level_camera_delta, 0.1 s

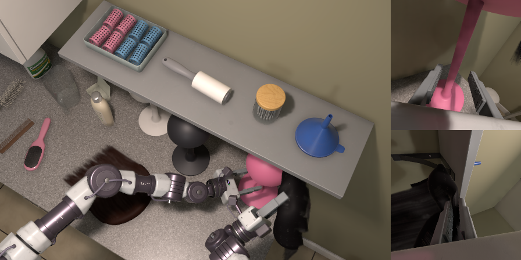R 236 1026 300, 77 -37 52, -39 -92 -7, 14. L 195 1312 440, 93 25 28, 29 0 -96, 57. Camera 1473, -1 90 43, 100 1 0

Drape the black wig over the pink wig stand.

R500499500500500499494 L527501509501500499493
